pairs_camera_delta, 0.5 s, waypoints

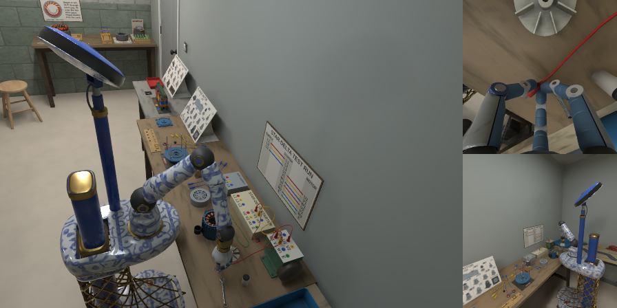R -52 527 1401, -12 80 59, 60 53 -59, 5, tips 0 -14 144, 6 6 142, -6 6 142. Base. Camera 1302, 11 -80 -59

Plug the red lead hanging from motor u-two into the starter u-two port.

position x=+2 y=-7 z=-5 rotation rx=-0.3 ry=+0.0 rz=-0.1 grip=-5 thumb thumb_x=+0 thumb_y=+14 thumb_z=-7 index index_x=-13 index_y=-10 index_z=-10 middle middle_x=+12 middle_y=-10 middle_z=-10 | base forward=+0 left=+0 turn_left=+0.0
